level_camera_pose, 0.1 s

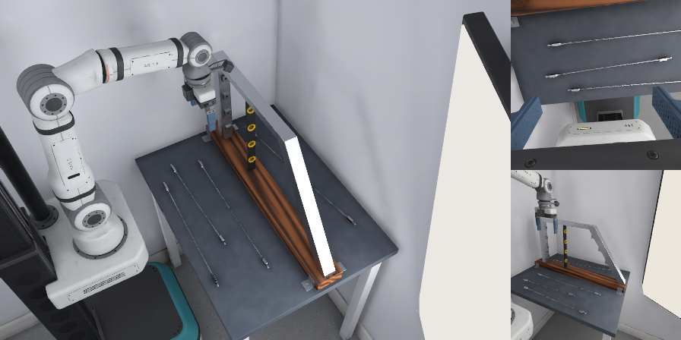R -157 962 1004, 0 100 0, 48 0 -88, 110. Base. Camera 1322, 0 77 64, 100 1 0
R461740501500600500548500412110 B500500500

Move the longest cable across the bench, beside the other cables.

R461746501500600500548500412110
